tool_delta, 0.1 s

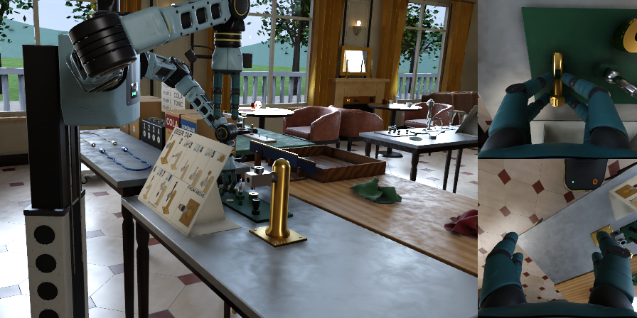R -24 124 1047, 0 100 0, -3 0 100, 112, tips 19 -66 131, 19 66 131, -19 66 131, -19 -66 131. L -37 512 1750, 0 100 0, 53 0 -85, 8, tips 19 12 130, 19 -12 131, -19 -17 131, -19 18 130. Base. Camera 544, 1 22 98, 100 -4 0

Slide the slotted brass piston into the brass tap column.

R500500500500500500500i500500500 L500500500500500500492t500478488i500535476m500536479r500465480 B500500500
